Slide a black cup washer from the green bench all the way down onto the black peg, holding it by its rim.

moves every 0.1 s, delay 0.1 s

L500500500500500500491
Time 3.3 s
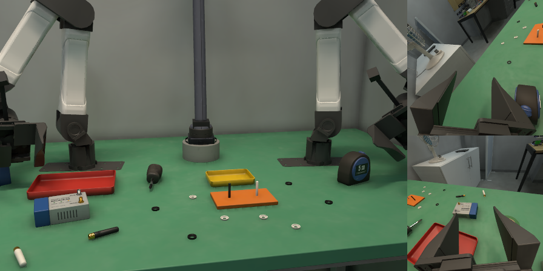C514 R413548427551530419416495445075 L589548436457537418441558557075

L498500499501503495500
L496499499504508488490
L493498497506515479500
L491497495508522471491
L488499494508528468500
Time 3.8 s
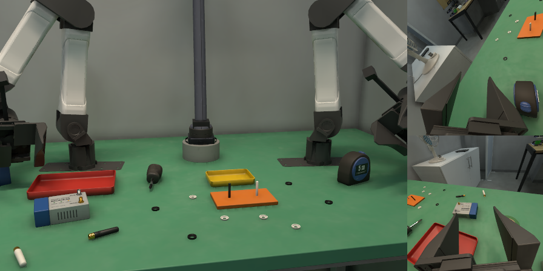C514 R413548427551530419416495445075 L587548436454547425456562565048

L486503494508531467491
L484504494506533468500
L484504494504535468491
L484503493501536468500
L484503491499537469500
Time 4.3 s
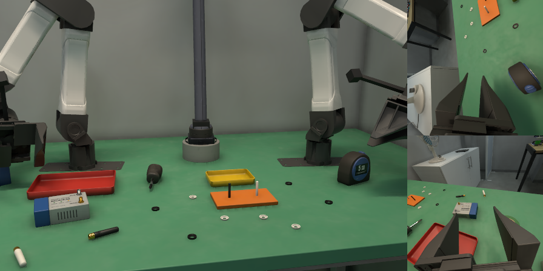C514 R413548427551530419416495445075 L581551434452575455520559578030

L483505490498537470500
L483506487495537471500
L482508486493538472500
L481510486492538473500
L479514488492538473500
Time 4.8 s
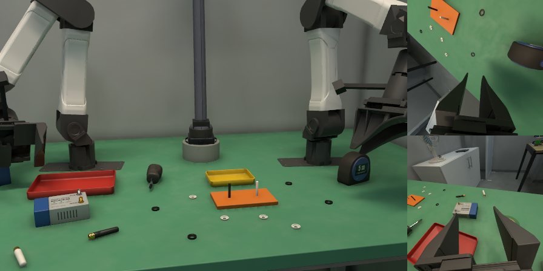C514 R413548427551530419416495445075 L573555431468592476578540548030

L478520490492538474500
L478524492492536476500
L478527494493533478500
L480528496494527482500
L484528495494521487500
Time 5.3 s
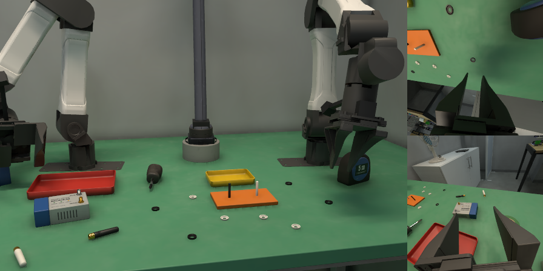C514 R413548427551530419416495445075 L564563428489597479599510495030

L488525496496514492500
L492520497497507495500
L495513498
hold
L499505500500499500500
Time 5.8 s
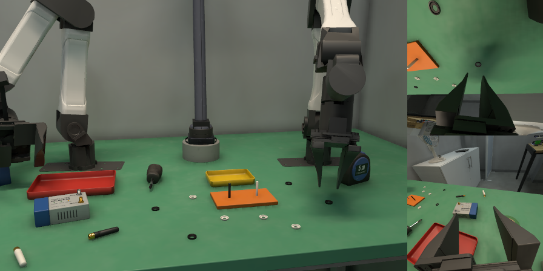C514 R413548427551530419416495445075 L560570427495597475598499478030

hold
hold
L501508502503498498500
L503515501507498495500
L505520502507498495500
L505521501505498496496
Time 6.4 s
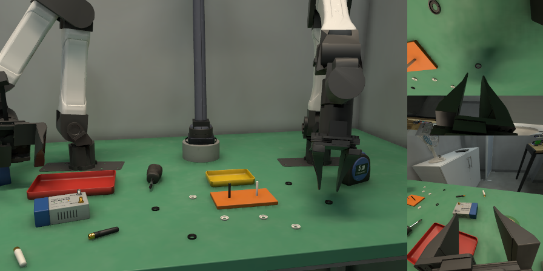C514 R413548427551530419416495445075 L561572427497597477598498479030

L503517499501498498500
L502515500500498499495
hold
L501507502501499499479
L501505502
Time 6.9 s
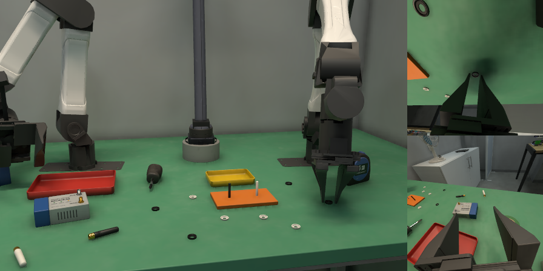C514 R413548427551530419416495445075 L562578427500598481598496480021

hold
L501505502
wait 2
L499493500500500500500
L495481499499501500500
L484467498498505500500
L471458497496510501500
L459461497497515501500
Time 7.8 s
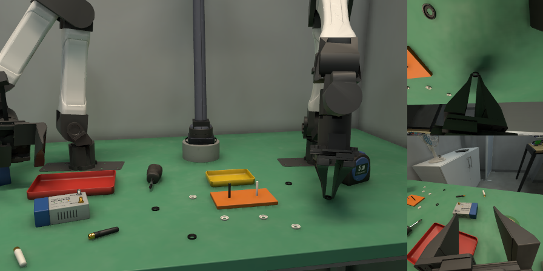C514 R413548427551530419416495445075 L560574428500598482598496478013

L453469500498518500500
L448479501499519500500
L445487502500519500500
L441494502500518499500
L439497503500518499500
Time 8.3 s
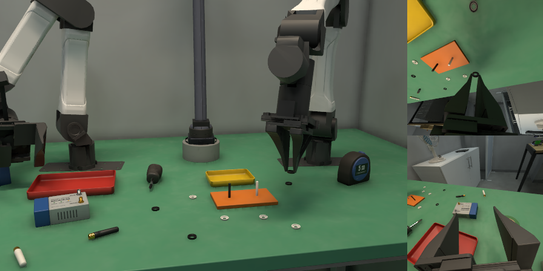C514 R413548427551530419416495445075 L541562427493598479588496453013

L441500502499516500500
L446503500499514501500
L457507500499510500500
L467509500499507500500
L478509499499504500500
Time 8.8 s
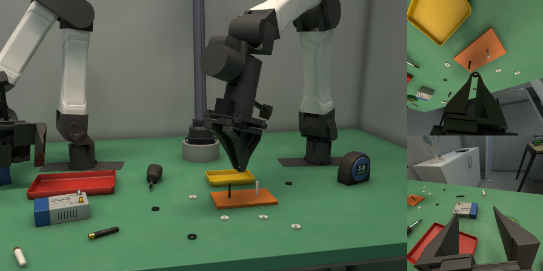C514 R413548427551530419416495445075 L518562428488597481575496434013

L486507498
L491504497499501501500
hold
hold
hold
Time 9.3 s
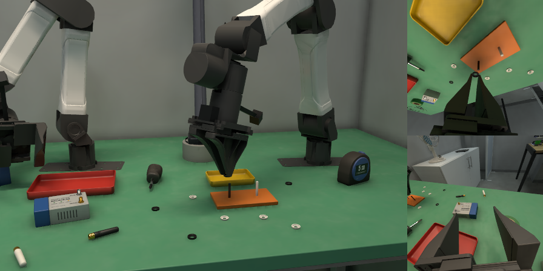C514 R413548427551530419416495445075 L513564429488598482572496431013

L502506496499499500500
L507511495500497499500
L508513497
L507512498
L505509499
hold
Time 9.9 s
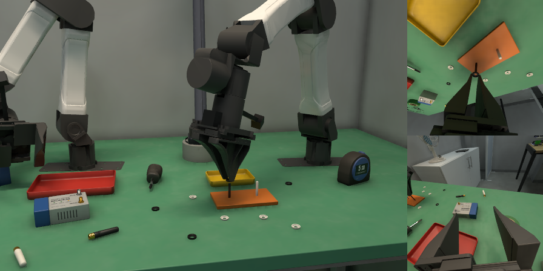C514 R413548427551530419416495445075 L515567428488597481574496433013

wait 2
L501507500
L499509501
L499510501
L500511500500500499500
L501514500
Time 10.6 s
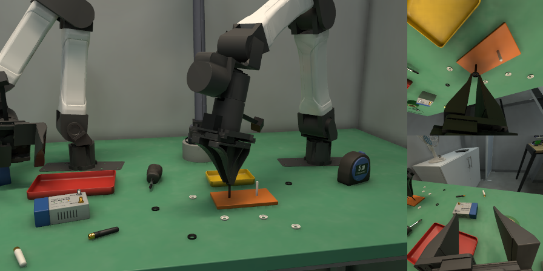C514 R413548427551530419416495445075 L514568428488598481574496433013

L501517501
L501519501
L502520501
L501518500
L501515501
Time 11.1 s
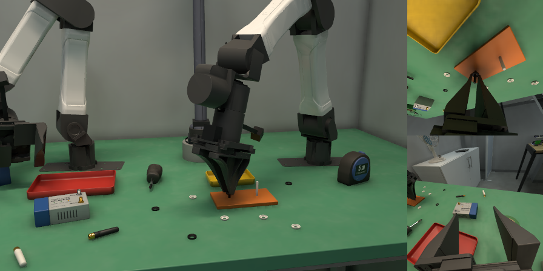C514 R413548427551530419416495445075 L514574428488597481574496433013

hold
hold
L501505501500500499515
L500502501
L499490502500500500500
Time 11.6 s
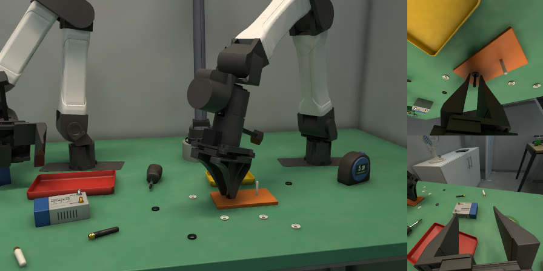C514 R413548427551530419416495445075 L514575428488597481574496433028

L498475503
L499456504499499501500
L499442504
L501438505
L502444506
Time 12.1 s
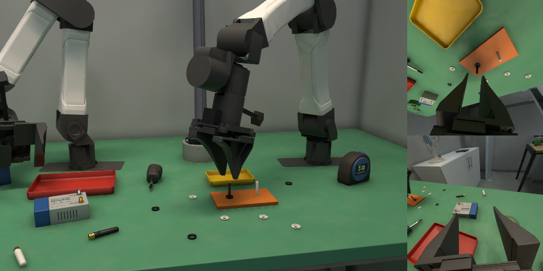C514 R413548427551530419416495445075 L515563430489598482574496433028

L502461505
L502478503499500500500
hold
L500493501
hold
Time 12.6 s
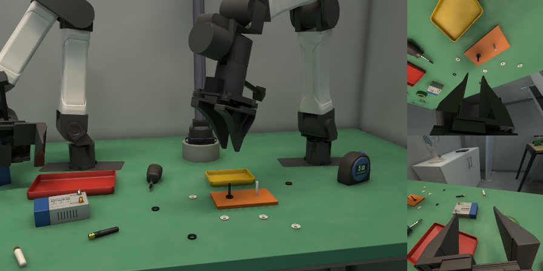C514 R413548427551530419416495445075 L515552431488598482574496433028

hold
hold
hold
hold
hold
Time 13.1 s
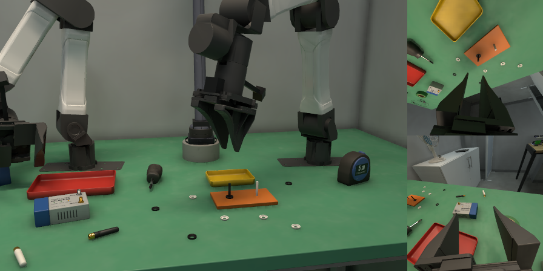C514 R413548427551530419416495445075 L515552432488598482574496433028

hold
hold
hold
hold
hold
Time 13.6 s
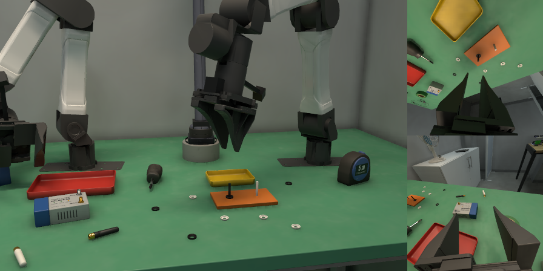C514 R413548427551530419416495445075 L515552432488598482574496433028

done
